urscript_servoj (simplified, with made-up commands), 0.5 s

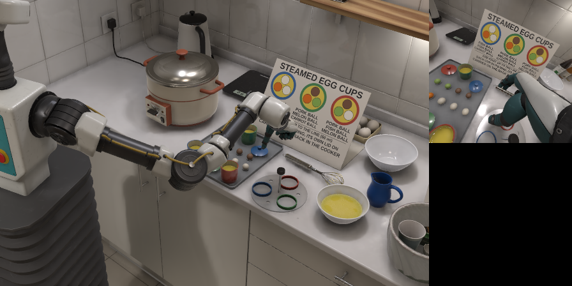R joints 26 62 76 69 -70 8, 496 -587 150, 7 28 -96, 96 -27 -1, 72, tips 15 5 125, 23 90 126, 6 93 125, -10 40 66, -22 39 60. Torso joints 407. Base. Camera -952 -1046 1236, 73 34 -59, 42 -91 0
servoj([0.4486, 1.0787, 1.3309, 1.2111, -1.2249, 0.1431])
rq_move(64)
set_thumb([0.015, 0.005, 0.125])
set_index([0.023, 0.090, 0.126])
set_middle([0.006, 0.093, 0.125])
set_ring([-0.010, 0.040, 0.066])
set_little([-0.022, 0.039, 0.060])
set_torso([0.407])
set_base([0.000, 0.000, 0.0000])

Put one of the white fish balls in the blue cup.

servoj([0.3151, 0.8265, 1.7442, 0.7050, -1.3655, 0.4127])
rq_move(159)
set_thumb([0.015, 0.021, 0.125])
set_index([0.024, 0.073, 0.126])
set_middle([0.006, 0.072, 0.126])
set_ring([-0.010, 0.041, 0.066])
set_little([-0.021, 0.039, 0.060])
set_base([0.000, 0.000, -0.0001])
